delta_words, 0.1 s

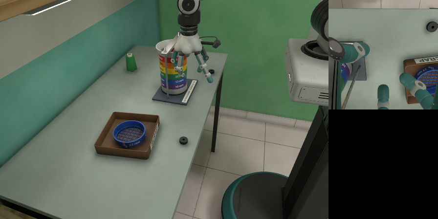R 68 442 802, 0 100 0, -96 0 -28, 57, tips 0 -43 147, 113 -37 129, 19 27 147, -19 27 147, -112 -36 130. Camera 671, -4 61 79, 100 6 0

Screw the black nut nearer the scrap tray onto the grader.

R left 7 down 38 near 35 ccw 9 close 11t500511500i500500500m498497500r502498500l499500500
